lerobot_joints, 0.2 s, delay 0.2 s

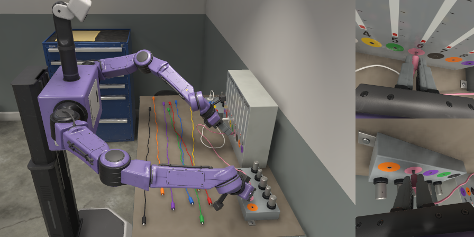R joints 83 54 93 52 -38 -65 -38, 707 -413 922, 54 46 -70, -65 76 0, 12. L joints 109 -4 53 60 -85 -52 -87, 716 -43 946, 71 -6 -71, 0 -100 9, 12. Torso joints 700. Base. Camera 382 -1207 1684, 8 87 -50, 100 -8 2
{"right_j1.pos": 83.3, "right_j2.pos": 54.2, "right_j3.pos": 93.3, "right_j4.pos": 51.7, "right_j5.pos": -38.1, "right_j6.pos": -64.7, "right_j7.pos": -38.3, "right_grip.pos": 13, "left_j1.pos": 108.9, "left_j2.pos": -3.7, "left_j3.pos": 53.3, "left_j4.pos": 60.2, "left_j5.pos": -84.8, "left_j6.pos": -52.3, "left_j7.pos": -87.0, "left_grip.pos": 13, "t1.pos": 699.9, "forward.pos": 0.0, "left.pos": 0.0, "turn_left.pos": 0.0}

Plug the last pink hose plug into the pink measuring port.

{"right_j1.pos": 81.4, "right_j2.pos": 48.8, "right_j3.pos": 92.9, "right_j4.pos": 42.7, "right_j5.pos": -36.1, "right_j6.pos": -66.8, "right_j7.pos": -41.4, "right_grip.pos": 0, "left_j1.pos": 103.8, "left_j2.pos": -7.2, "left_j3.pos": 54.2, "left_j4.pos": 48.9, "left_j5.pos": -82.3, "left_j6.pos": -51.7, "left_j7.pos": -94.7, "left_grip.pos": 0, "t1.pos": 699.7, "forward.pos": -0.2, "left.pos": 0.0, "turn_left.pos": 0.0}
